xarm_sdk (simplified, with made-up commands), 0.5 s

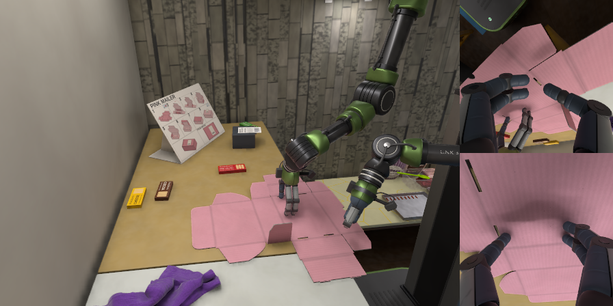R 520 -92 20, 8 1 -100, 1 100 1, 84, tips 0 -51 146, 12 50 146, -12 50 147. L 395 97 59, 19 -14 -97, 67 74 2, 20, tips 0 19 129, 12 -18 130, -12 -18 131. Base. Camera 809 766 643, -11 -90 -43, -99 14 -4
right.set_servo_cartesian([519.8, -91.9, 19.7, 179.3, 4.8, 179.7])
right.set_gripper_position(567)
right.move_thumb(0.0, -51.3, 145.7)
right.move_index(11.5, 49.8, 146.3)
right.move_middle(-11.5, 50.0, 146.6)
left.set_servo_cartesian([395.4, 97.3, 58.8, 178.8, 13.7, 137.3])
left.set_gripper_position(133)
left.move_thumb(0.0, 18.8, 129.3)
left.move_index(11.5, -18.2, 130.4)
left.move_middle(-11.5, -17.8, 130.5)
base.move(0.0, 0.0, 0.0)

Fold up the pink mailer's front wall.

right.set_servo_cartesian([518.9, -92.8, 8.8, 180.0, 5.0, 179.5])
right.set_gripper_position(601)
right.move_thumb(0.0, -51.8, 146.0)
right.move_index(11.5, 58.8, 147.3)
right.move_middle(-11.5, 50.4, 146.3)
left.set_servo_cartesian([337.1, 32.4, 32.1, 153.4, 7.2, 103.2])
left.move_thumb(0.0, 18.8, 129.4)
left.move_index(11.5, -18.4, 130.5)
left.move_middle(-11.5, -17.7, 130.0)
base.move(0.1, 0.0, 0.0)
